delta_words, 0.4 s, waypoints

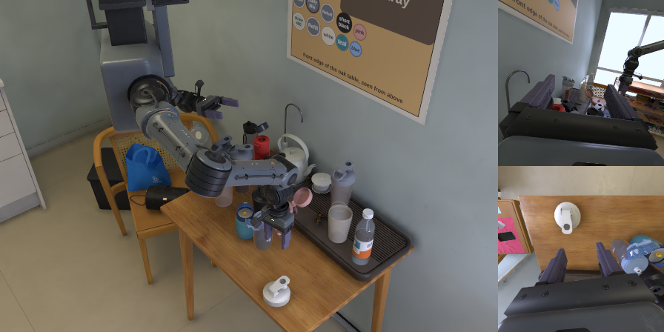R 66 1202 1141, 0 100 0, -77 0 64, 56. L -103 1055 1693, 82 -17 -55, -56 0 -83, 94. Base. Camera 1410, -1 62 78, 100 2 0

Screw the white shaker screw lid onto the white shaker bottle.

R right 4 down 56 near 46 cw 9 L right 0 open 1 B500500500
